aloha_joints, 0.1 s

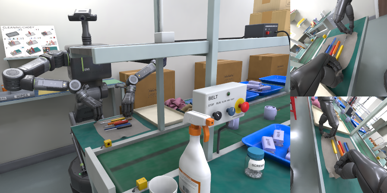R joints 75 51 -99 126 38 -47 46, 386 -91 36, 2 3 -100, 70 71 4, 0, tips 14 43 124, 22 52 125, 4 50 125, -13 51 122, -28 53 109. L joints 84 49 -113 124 31 -42 57, 387 97 14, 2 -2 -100, -71 70 -3, 15, tips 16 -33 122, 21 -62 124, 4 -64 124, -13 -63 122, -27 -66 110. Torso joints 246. Base. Camera 1483 -398 461, -83 48 -27, 51 86 -5
[1.467, 0.852, -1.977, 2.164, 0.542, -0.726, 0.997, 0.16, 0.016, -0.033, 0.122, 0.021, -0.062, 0.124, 0.004, -0.064, 0.124, -0.013, -0.063, 0.122, -0.027, -0.066, 0.110, 1.317, 0.893, -1.731, 2.200, 0.662, -0.826, 0.809, 0.00, 0.014, 0.043, 0.124, 0.022, 0.052, 0.125, 0.004, 0.050, 0.125, -0.013, 0.051, 0.122, -0.028, 0.053, 0.109, 0.246, 0.000, 0.000, 0.000]

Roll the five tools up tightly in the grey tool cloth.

[1.461, 0.854, -1.975, 2.163, 0.532, -0.724, 1.001, 0.09, 0.016, -0.037, 0.122, 0.021, -0.060, 0.124, 0.004, -0.063, 0.124, -0.013, -0.060, 0.122, -0.027, -0.062, 0.110, 1.318, 0.893, -1.730, 2.200, 0.662, -0.826, 0.809, 0.00, 0.015, 0.047, 0.123, 0.021, 0.049, 0.125, 0.004, 0.050, 0.125, -0.013, 0.051, 0.122, -0.028, 0.053, 0.109, 0.246, 0.000, 0.000, 0.000]
